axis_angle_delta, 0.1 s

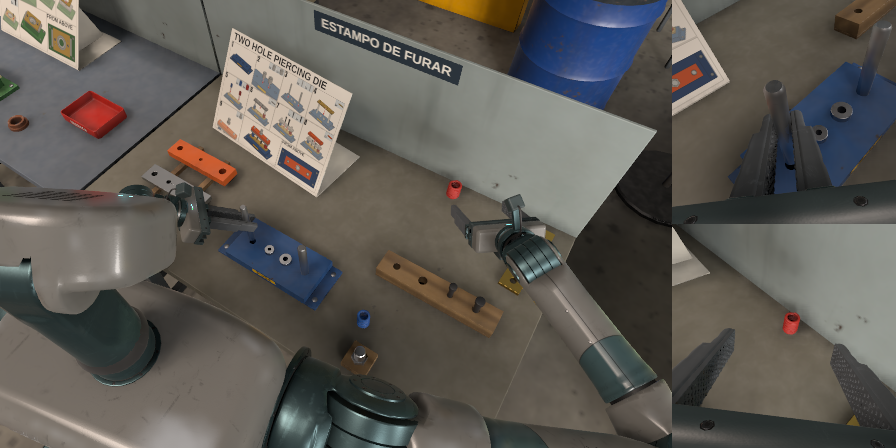R 645 -329 209, 75 34 -57, 42 -91 1, 100. L 502 169 112, 49 -65 -59, -80 -61 0, 15. Base. Camera -22 -252 1051, 52 20 -83, 34 -94 -1

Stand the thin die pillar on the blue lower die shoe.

right position: 0.0 0.0 0.0
left position: 0.1 0.1 -0.4; gripper: 0.0
base: 0.0 0.0 0.0
